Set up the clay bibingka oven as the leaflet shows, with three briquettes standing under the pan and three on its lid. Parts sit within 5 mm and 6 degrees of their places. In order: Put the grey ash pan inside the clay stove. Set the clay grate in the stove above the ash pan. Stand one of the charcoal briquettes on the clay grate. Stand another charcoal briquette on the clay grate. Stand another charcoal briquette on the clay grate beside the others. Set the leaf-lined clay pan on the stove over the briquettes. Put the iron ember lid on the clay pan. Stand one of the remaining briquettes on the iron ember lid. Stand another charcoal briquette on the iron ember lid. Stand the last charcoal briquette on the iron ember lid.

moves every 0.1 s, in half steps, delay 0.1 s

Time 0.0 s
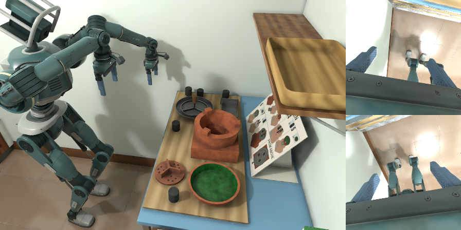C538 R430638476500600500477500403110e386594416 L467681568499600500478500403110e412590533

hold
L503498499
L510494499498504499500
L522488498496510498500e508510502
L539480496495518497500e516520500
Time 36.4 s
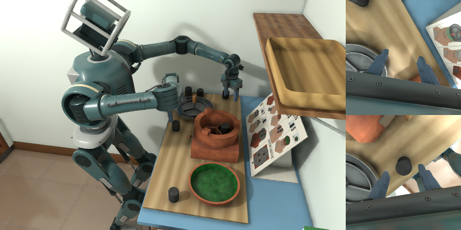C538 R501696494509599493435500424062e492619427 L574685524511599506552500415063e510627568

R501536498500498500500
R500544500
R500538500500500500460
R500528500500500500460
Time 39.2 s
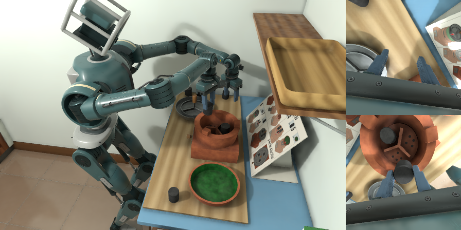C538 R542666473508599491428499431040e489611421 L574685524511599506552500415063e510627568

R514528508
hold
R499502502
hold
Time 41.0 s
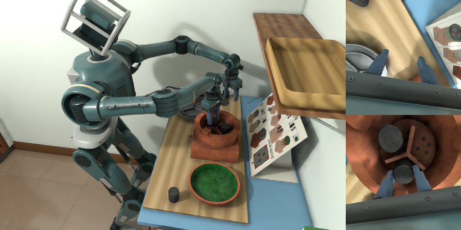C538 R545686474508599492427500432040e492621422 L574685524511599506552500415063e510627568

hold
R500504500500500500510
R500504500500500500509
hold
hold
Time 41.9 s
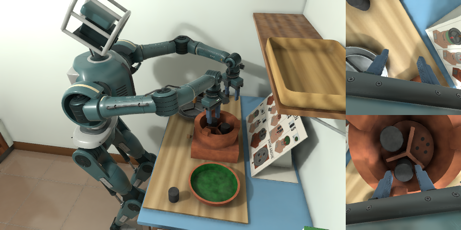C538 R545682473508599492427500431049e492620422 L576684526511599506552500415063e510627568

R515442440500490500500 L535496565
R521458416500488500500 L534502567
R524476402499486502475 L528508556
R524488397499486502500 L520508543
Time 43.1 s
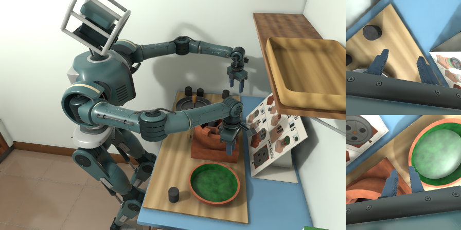C538 R556689421509599494450499414024e483625394 L586685544511599506552500415063e510629569

R502538488500496500500
hold
R501502498
hold
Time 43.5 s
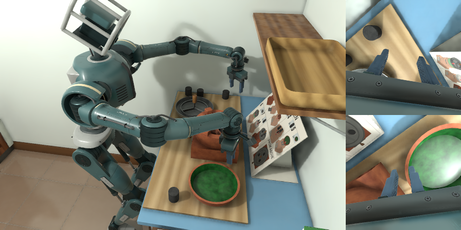C538 R556694419509599494451499413024e483628394 L586685544511599506552500415063e510629569

hold
B499499500
B497494500
B494487500
B492480500
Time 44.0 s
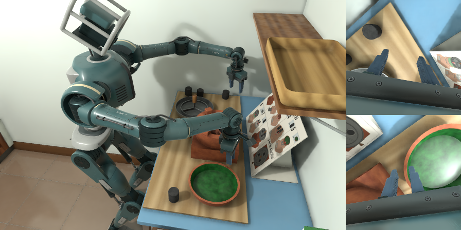C538 R555694417509599494451499413024e481627392 L584685542510599506552499415063e508629567

B489475500
R500500500 B487471500
B486467500
B486465500
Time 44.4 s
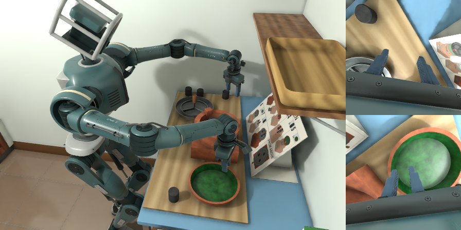C538 R547694406509599494451499413024e474627381 L577685531511599506552499415063e501629556

B485465500
B485466500
B486468500
B488471500
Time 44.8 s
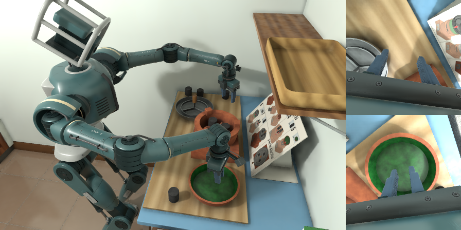C538 R538694393509599494451500413024e465627367 L568685518511599506552500415063e492629542

B490476500
B492482500
B495489500
B498495500
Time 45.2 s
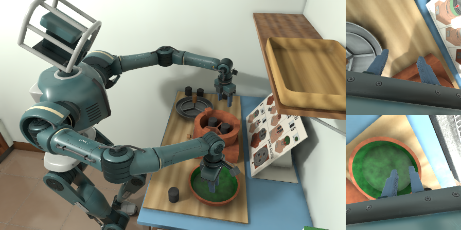C538 R534694385509599494451500413024e460627360 L563685510511599506552500415063e487629535

hold
hold
hold
hold
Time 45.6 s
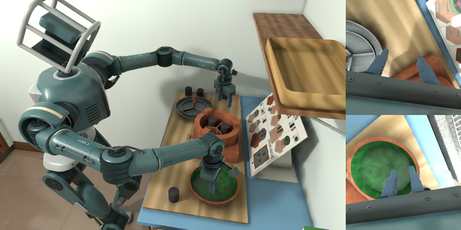C538 R534694385509599494451499413024e460627360 L563685510511599506552500415063e487629535

R497502494508496498500 L489502521501492498500
R492506486515492497500 L474504543503484495500
R485510478525488496500 L458506568507476492500
R483514477532486495500 L448506583507472492500
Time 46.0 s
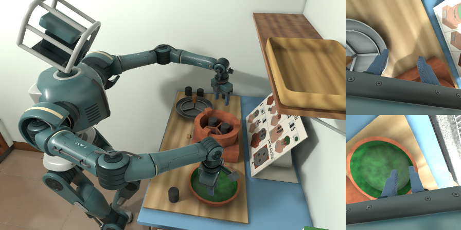C538 R532695383511599505456510411024e456630353 L558686518513599510561500421063e483628545

R484522475534486496500 L445506593507468492500
R484524480531486497500 L443506596508468493500
R487522486526488498500 L440508597510468494500
R491514491519492499500 L439510595510468494500
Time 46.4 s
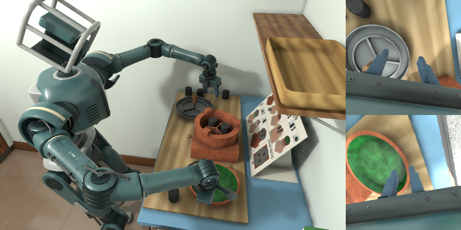C538 R529699378512596527464529411024e451635346 L548687536516597518576500435063e474628560

R497508496510496499500 L441510595510466494500
L441510595510466494500
L441512595512468495500
L440516597512468495500
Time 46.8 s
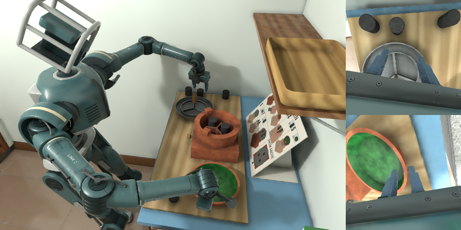C538 R528701378512594533467535412024e449638345 L535689557515595529589500455063e461629573

L442520594511468497500
L447522585511470497500
L458522568510476499500
L471516548507482499500
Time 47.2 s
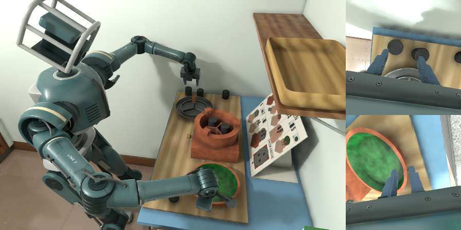C538 R528701378512594533467535412024e449638345 L523694577509591540597500478063e448632581

L487508525
hold
hold
hold
L500520500
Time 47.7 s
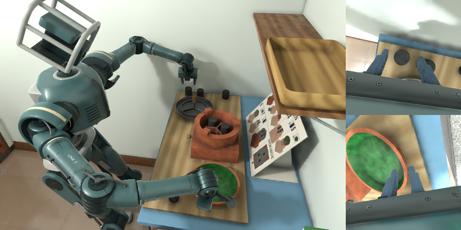C538 R528701378512594533467535412024e449638345 L521695580508591542598500482063e446632582

L500538500
L500542500
L501536498500500500460
L500528500500500500460
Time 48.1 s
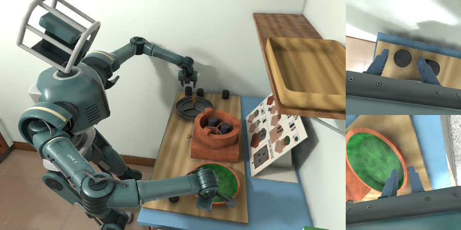C538 R528701378512594533467535412024e449638345 L521702580508591542598500482062e448633581

L500520500500500500460
L500510500500500500460
L500504500500500500460
L500504500500500500490
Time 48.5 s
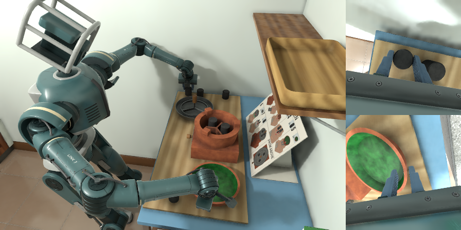C538 R528701378512594533467535412024e449638345 L521705580508590542598500482041e448634581

L500504500500500500490
L500504500498500499490
R500500500
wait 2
L501482494
L503458486499502502500e499486502
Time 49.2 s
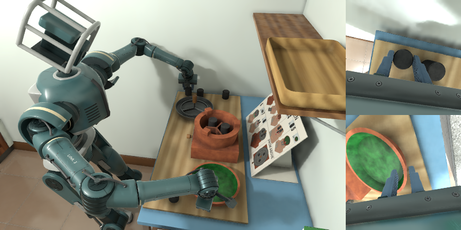C538 R528701378512594533467535412024e449638345 L521705580508591542598500482040e448634581

Re498496499 L508434464500506500500e506480497
L513424439500508500500
L515424422500508500500
L516430413500510500500
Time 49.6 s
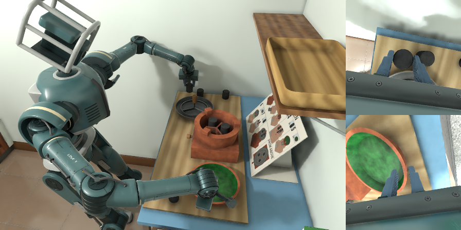C538 R528701378512594533467535412024e449638345 L522693573509591541598500478040e449631580

L516436408500510500500
L517442407500510500500
L518446405499510502500
L518450400499510502500e551470457
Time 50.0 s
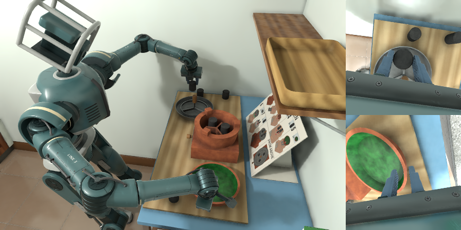C538 R528701378512594533467535412024e449637345 L526677551513591540596500470040e460626573

L517454398500510500500
L517456398500510500500
L517462398500508500500
L518466396500508500500
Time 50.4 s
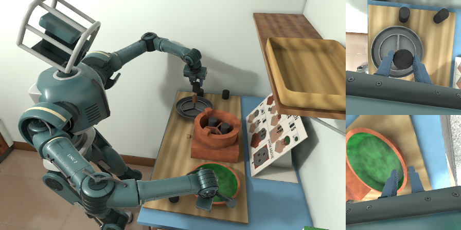C538 R528701378512594533467535412024e449638345 L529669532515591539593500464040e468621565

L519470394500510500500
L517472393500510500500e543464421
L518478391498510499500e538464418
L519482390499510497500e535476414
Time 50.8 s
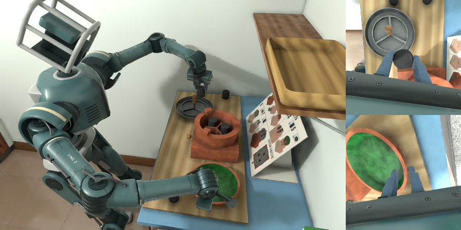C538 R528700378512594533467535412024e449637345 L533661507518591539590501457040e481614545

L518490391500510500500e533488411
L518496391500510500500e527492408
L516504390500510500500
L516514390500510500500
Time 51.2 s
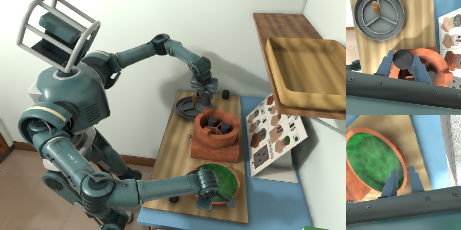C538 R528701378512594533467535412024e449637345 L536660487520591537588501452040e486612530

L517526398498510499500
L515534406499510497500
L511534429501508498500
L508528452500506500500
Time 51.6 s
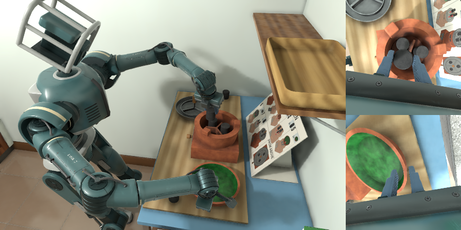C538 R528701378512594533467535412024e449637345 L540666462523591536584501445040e489616506

L504518477498504499500
L501506494
hold
hold
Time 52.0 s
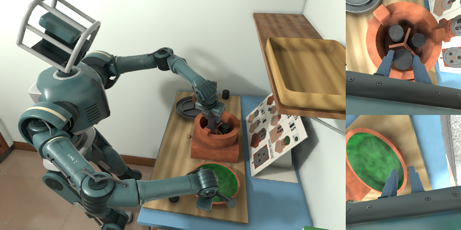C538 R528701378512594533467535412024e449637345 L540669458524591535582500443040e489617504

R501520507 L502516501502500501500
R501540514500498500500 L502536501
R503550515 L502552501
R505544512500500500500 L501554503501500498500
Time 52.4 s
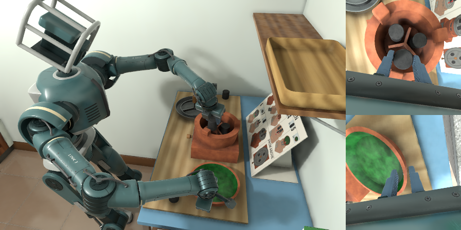C538 R528706380512594533468535412024e450641346 L541674458524590535582501443040e489621503

R502532508 L499546502
R502520505500500500476 L500534500
R502510501 L500524500
R500504500 L500518500
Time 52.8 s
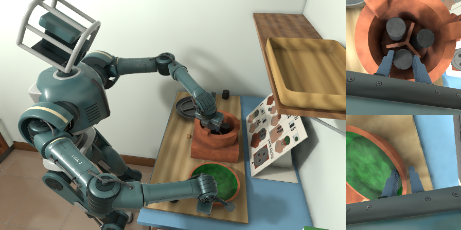C538 R529712381512594533467535412016e451643348 L541683458524590536582500443040e490625504

L498510499
hold
hold
L500502500499500502510
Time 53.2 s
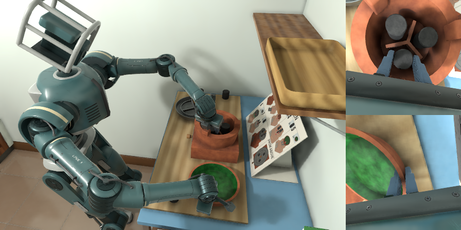C538 R529712381512594532467534412010e451643348 L541684458524590536582500443041e490625504

L500502500499500502509
L500502500500500500500
hold
R498494499 L500486500
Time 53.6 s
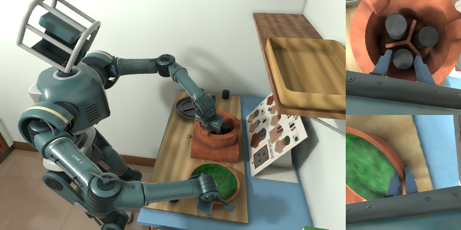C538 R529712381511594532467534412010e451643348 L541685458524590536582501443049e490625504

R498482499 L500462500
R498462499 L498442512499504502500
R501436503 L492434539496512503500
R506412506 L489446571494520503500
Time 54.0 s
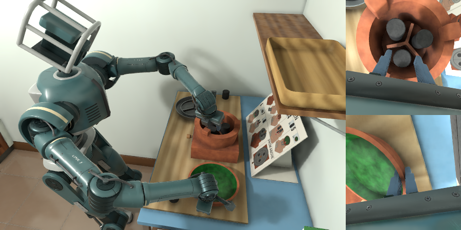C538 R528708380510595531467532411010e451640347 L541676460524591535581501441049e490620509

R511402508506498497500 L485466594493524505500
R516396516506496497500 L481482606493528508496
R520398527505494498500 L480490608493530510500
R524398540505494498500 L478496607493528510500
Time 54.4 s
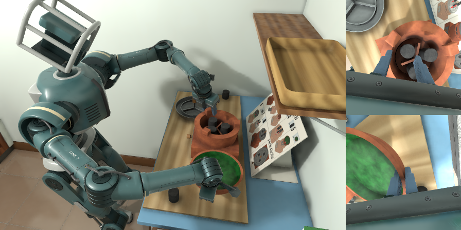C538 R531689383510594532469533411010e453631349 L537669480526593525568500427045e485617536

R523406554504494497500 L479500609493528508500
R523416567504494497500 L479506609495528509500
R523424579504494497500 L479512609495530509500
R523436588505494498500 L478520607495530509500
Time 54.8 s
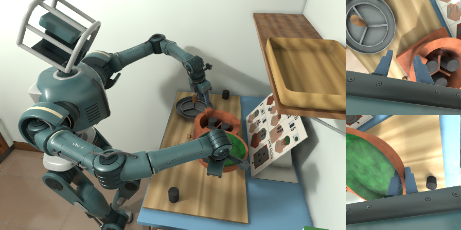C538 R536671395509594532473533409010e460624360 L533670503525596515551500414045e474620559

R520448593505494498500 L478526607495528509500
R519462599505494498500 L480534603497528510500
R519472604505494498500 L481542597499528511500
R516486604504494497500 L485542583500524509500
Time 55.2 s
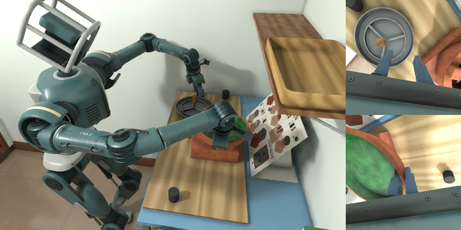C538 R541661415507594532477533408010e467620377 L529676525521598507532500405045e460626573

R511496602504494497500 L488536560499518506500
R506506590505494498500 L493524535498512504500
R504514575505494498500 L497510514
R502516558
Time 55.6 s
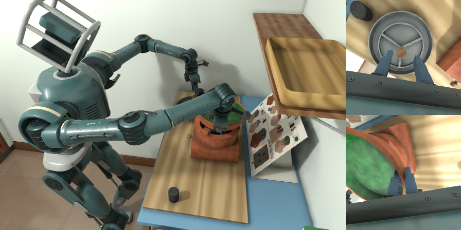C538 R543662435506594532481533407010e470620394 L527683536517598503520500402045e455628577

R500512541505498498500
R500506525 L498498499
hold
hold
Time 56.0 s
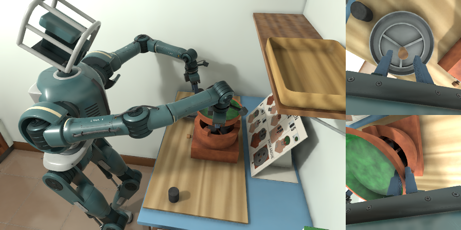C538 R544666443506594532482533407010e470622399 L527683536517598503520500402045e455628577

R500494500507500499500
hold
R500504500 L498508499
R499520502 L499524497
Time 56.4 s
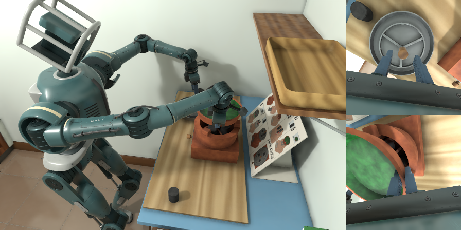C538 R544666443506594533482534407010e470622399 L527683536517598504520500402045e455628577

R499530502 L499540497
R499528502 L500550500e505502496
R500520500507500499500e501508503 L499550502e504504497
R500514500e503504504 L500536500
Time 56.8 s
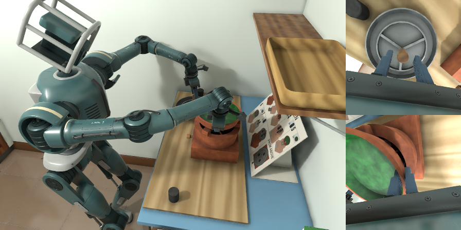C538 R543673443505594533482534407010e471626397 L527692536517599504520500402045e456629576

R502504501e505504498 L498526499500500500460e504510502
Re506500494 L498516499500500500460
Re505498496 L500512500500500500460
Re504500493 L499508502500500500464
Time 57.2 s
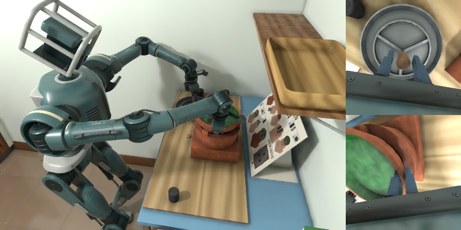C538 R543675443505594534482534408010e470626398 L527697536517598504520500402031e456632576

R500494500e506500494
Re505502496 L498500499e503494499
Re505500496 Le503492499
Re505500496
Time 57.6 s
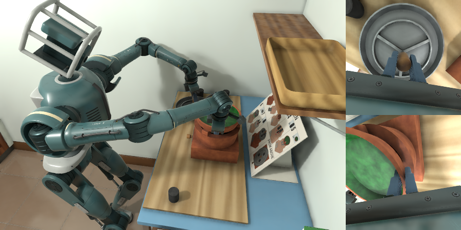C538 R543675443505594534482534408010e470626398 L527698536517598504520500402025e456631576

Re505500496
Re505500496
Re505500496
Re505500496
Re505500496
Re505500496
R501492503e506500497
Re505496496
R499494502e506498494
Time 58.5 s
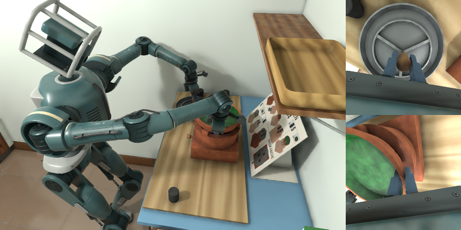C538 R544675443505594534482534408010e470626398 L527698536517598504520500402025e456630576

Re504500493
Re504502493
hold
hold
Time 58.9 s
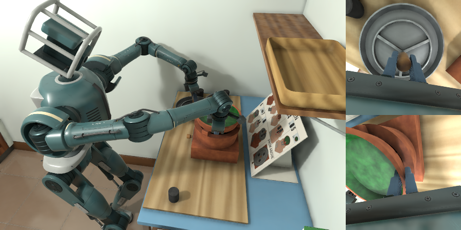C538 R543675443505594534482534408009e470626398 L527698536517598504520500402025e456631576

R500498500500500500513
hold
hold
L500500500
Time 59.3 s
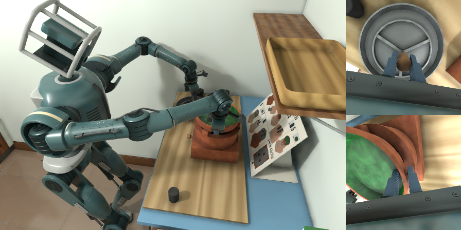C538 R543674444505594533482534407022e470626399 L527698536517598504520500402025e456631576

R500500500 L500496500
R498480495 L500478500
R496458486 L499450497500502500500
R487444470497500496500 L500418491500506500500
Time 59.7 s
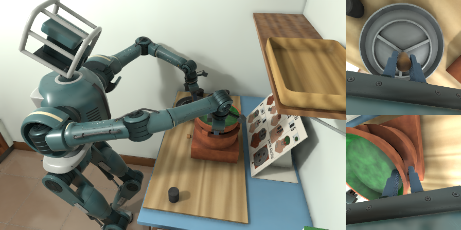C538 R544672443505594534482534408022e470624398 L527696536516599504520500402025e456630576

R474444456494500494500 L499400486500510500500
R463472443490502493500 L502398483500512500500
R455508441487502491500 L503410479501512498500
R447530439486502488540 L505414473501512498500
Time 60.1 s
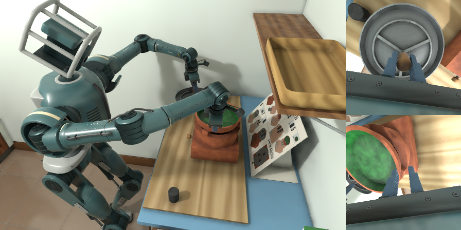C538 R538664433510595529483530406022e466616379 L527676533516599503513501401025e457625575

R440538435486502488500 L507406465498514499500e519462478
R433546431484502487500 L511400454498514499500e526454469
R433550431483502486500 L515404444501516498500e531454460
R434552432483502486500e449488431 L519414435501516498500e538456450
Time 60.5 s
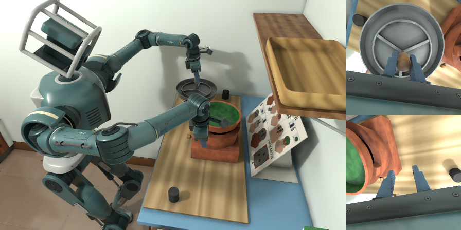C538 R525672419520596518484521404048e456613359 L529657525517599501502500400025e462617568

R436554433484502487500e451490439 L522422426500514500500e541456442
R439552433484502487500e453496445 L525434416500514500500e543458434
R439554433483504486500 L527446408500516500500e542464427
R441556433483504486500 L529462404501516498500e542472423
